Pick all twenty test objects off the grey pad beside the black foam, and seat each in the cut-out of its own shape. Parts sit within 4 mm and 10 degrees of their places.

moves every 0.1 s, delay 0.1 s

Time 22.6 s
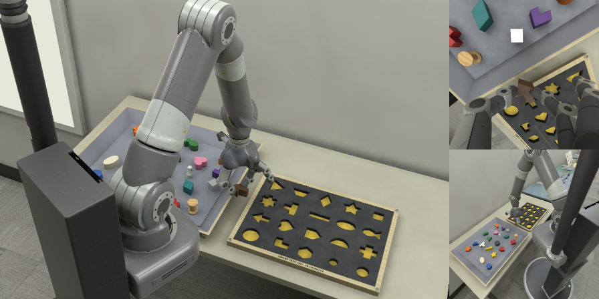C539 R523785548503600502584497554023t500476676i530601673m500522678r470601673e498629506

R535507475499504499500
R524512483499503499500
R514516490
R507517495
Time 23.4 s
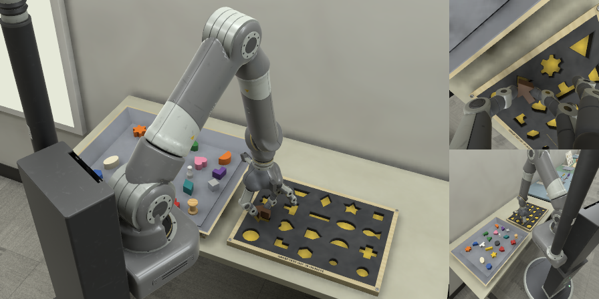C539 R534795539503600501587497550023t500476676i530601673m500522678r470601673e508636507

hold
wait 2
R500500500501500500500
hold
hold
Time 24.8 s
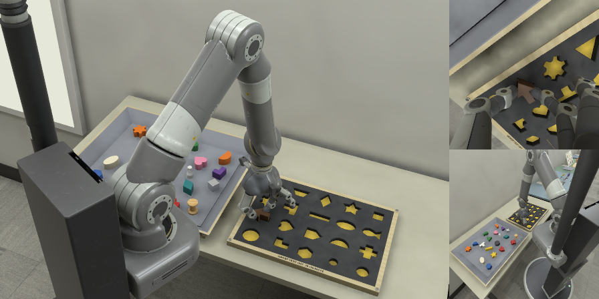C539 R534799539503600502585496552023t500476676i530601673m500522678r470601673e510638509

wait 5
R500501500t500502500m500496499
Rt500499500m500499500
Rt500498500m500501500
Rt500497500m500503500
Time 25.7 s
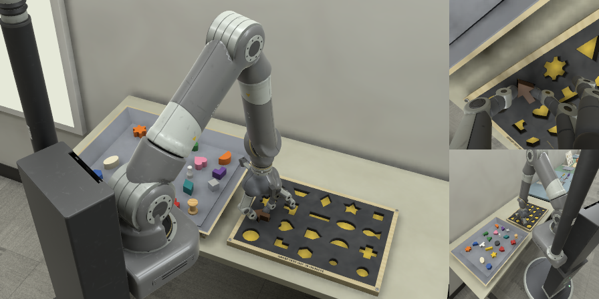C539 R534800539503600502585496552024t500476676i530601673m500523678r470601673e510638509

R500499500t500495500m500504500
R499495500t500499500m500500499
R498487500t500493500i500507496m500505499r500507496
R496481502500499500500i500514492m500505500r500514492
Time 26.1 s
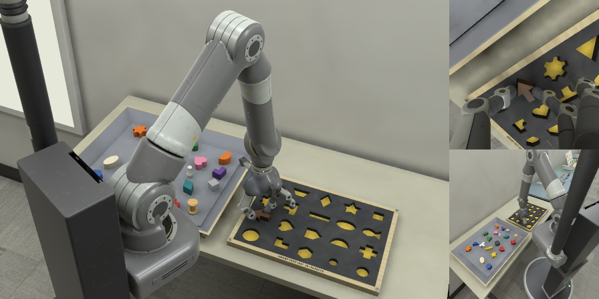C539 R534798539503600502585496552030t500473676i530601673m500526678r470601673e508636507

R489480506500498500500i500518488r500518488
R480482510499496500500i500516489r500516489
R469489515499494500500i500511492r500511492
R460496520500492501500i500506495r500506495
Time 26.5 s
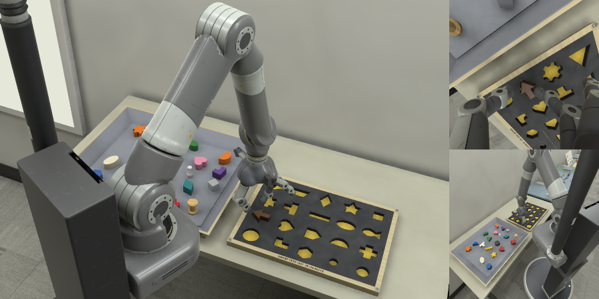C539 R527790542504600502583496556040t500468676i530620661m500531678r470620661e500631507

R455499523500491501500i500502498r500502498
R452500524500490500500i500502498r500502498
R450500524500490500500i500504496r500504496
R450500524500490500500
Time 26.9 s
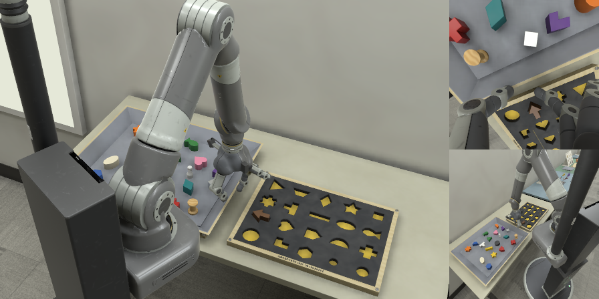C539 R507789553503600502574496567040t500467676i530621660m500531678r470621660e489631514

R452500524500491500500
R453500523500491500500i500503497r500503497
R459501520500492501500
R468503516500494501500
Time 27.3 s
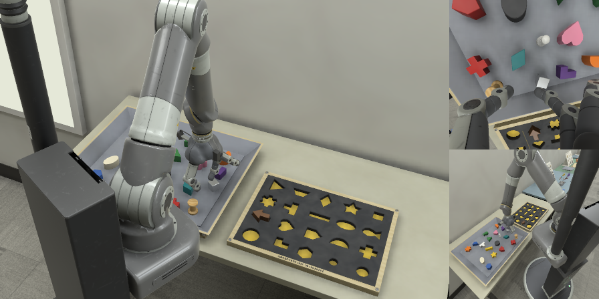C539 R486789564503600502564496577040t500467676i530621660m500531678r470621660e477632520

R480505511501496500500i500503497r500503497
R489506505501497500500
R495505502
R500503501i500503497r500503497
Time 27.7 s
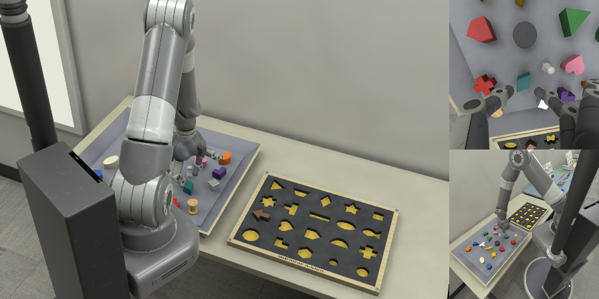C539 R478792569503600503559496581040t500467676i530620661m500531678r470620661e474634523

hold
Ri500503497r500503497
Ri500503497r500503497
Ri500503497r500503497
Ri500503497r500503497
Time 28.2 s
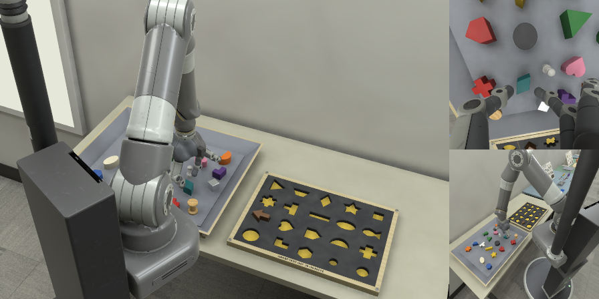C539 R478792569502600503559496581040t500467676i530617664m500531678r470616664e474634523

R499502499500501500500
R499506499500502500500i500505496r500505496
R499511499i500506495r500506495
R500514500t500504500i500509492m500496500r500509492
R500513500t500505500m500495500
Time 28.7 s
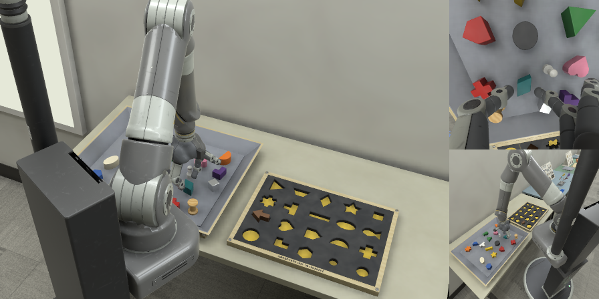C539 R477796568502600503561496580040t500467676i530619662m500531678r470618663e474637526

R500509500m500495500
Rt500504500m500495500
Rt500504500m500495500
Rt500504500m500495500
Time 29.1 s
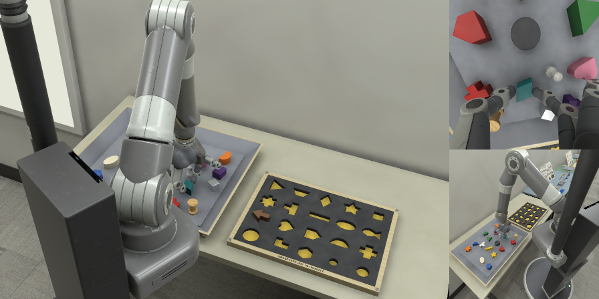C539 R477799569502600503560496580029t500472676i530621661m500525678r470620661e473639528

Rt500501500m500498499
R500498500t500503499i500502498m500494498r500503498
R500495500t500504498i500498502m500492497r500498501
R501487500t500505498i500495504r500495504
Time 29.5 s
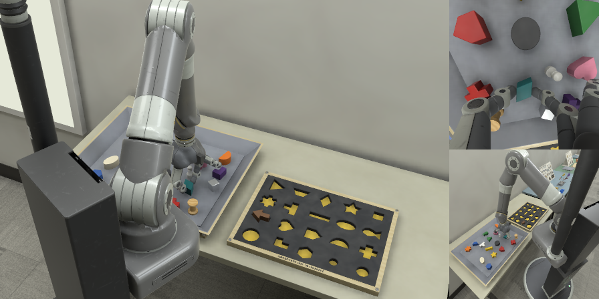C539 R477798569502600503561496580027t500473676i530620661m500524678r470621660e473638527

R503479499500501500500i500494504m500492498r500492506
R510476499499502500500i500495504r500492506e510485483
R519478499499504500500i500494504r500492506
R533486499500506500500i500493505r500492505
